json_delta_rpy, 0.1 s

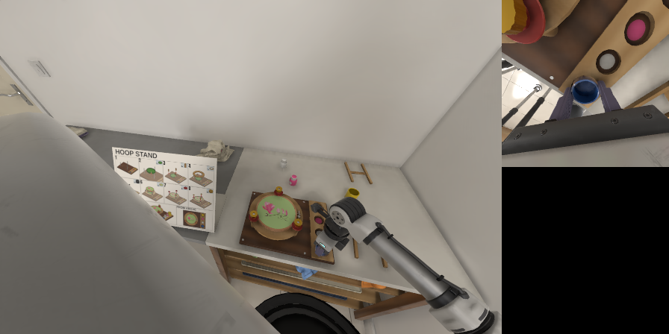R 582 -4 37, 0 -1 -100, 98 -21 0, 46. Base. Camera 236 51 646, 58 45 -68, 61 -79 0

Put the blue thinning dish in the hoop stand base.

{"arm": {"grip": 0.56}}
